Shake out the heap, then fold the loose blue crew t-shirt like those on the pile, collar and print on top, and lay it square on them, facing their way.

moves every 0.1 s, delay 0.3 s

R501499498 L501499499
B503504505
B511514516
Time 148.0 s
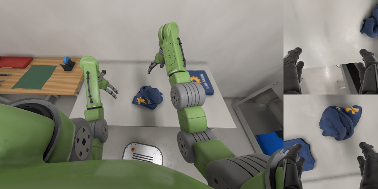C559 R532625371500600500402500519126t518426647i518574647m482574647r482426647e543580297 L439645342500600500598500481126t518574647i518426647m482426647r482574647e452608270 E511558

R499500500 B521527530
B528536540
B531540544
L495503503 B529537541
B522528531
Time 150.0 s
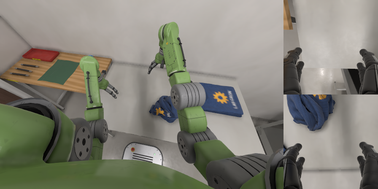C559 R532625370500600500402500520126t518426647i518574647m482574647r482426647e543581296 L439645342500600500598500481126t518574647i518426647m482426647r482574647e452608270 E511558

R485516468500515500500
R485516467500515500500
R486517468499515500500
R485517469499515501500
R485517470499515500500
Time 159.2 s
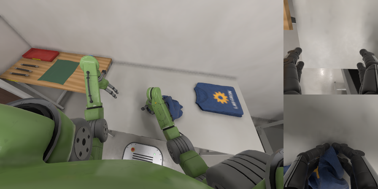C559 R520690329500600500444500583001t518492647i518509647m482514648r482476647e545629256 L439645342500600500598500481126t518574647i518426647m482426647r482574647e452608271 E511558

R501502499i500496498m500492499
Rt500506497i500493497m500495497r500503499
Rt500519491i500475487m500478488r500522493
Rt500529482i500461474m500464475r500537482
Rt500535476i500453463m500459467r500545475
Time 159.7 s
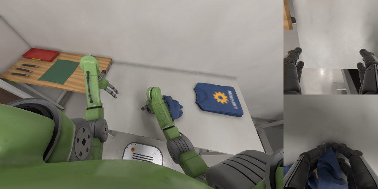C559 R520690329500600500444500583000t519493648i518508648m482507648r482475647e545629256 L439645342500600500598500481126t518574647i518426647m482426647r482574647e452608271 E511558

R501501499r500542476
Ri500457465
hold
hold
hold
R501502499
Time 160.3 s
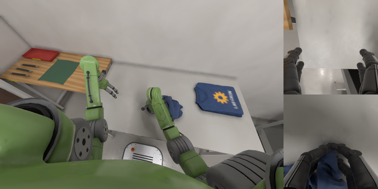C559 R520690329500600500444500583000t519497646i518506647m482502645r482480645e545629256 L439645342500600500598500481126t518574647i518426647m482426647r482574647e452608271 E511558

hold
R500501499
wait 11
R502491499501498501500
R504480498503497502500
R506467498505496502500
R507458498506495502500
R507453499507494502500
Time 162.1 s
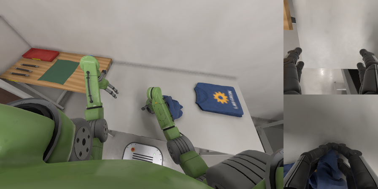C559 R520688329500600501442499582000t519497646i518506647m482502646r482481645e545629255 L439645342500600500598500481126t518574647i518426647m482426647r482574647e452608270 E511558

R507453500507494502500
R506454501507494501500
R506454502507493501500
R506456502507492501500
R505457502509492500500
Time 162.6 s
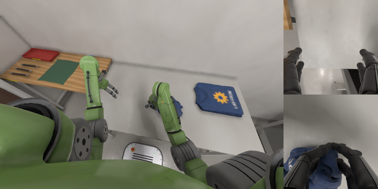C559 R524664329495599514434486574000t519497646i518506647m482502646r482481645e548624249 L439645342500600500598500481126t518574647i518426647m482426647r482574647e452608271 E511558

R505458503511491499500e502488494
R505460503511490499500
R506461504512489499500
R506463505512489499500
R507463507512489499500
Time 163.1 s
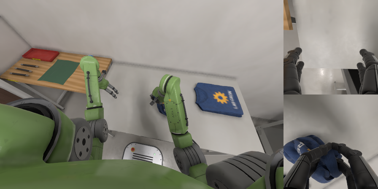C559 R526644331491596528425475561000t519497646i518506647m482503646r482481645e549620247 L439645342500600500598500481126t518574647i518426647m482426647r482574647e452609270 E511558

R507463507512489499500
R506464507512489498500e501499506
R506464507512489498500
R506464507512490499500
R506462507513490499500e502498510
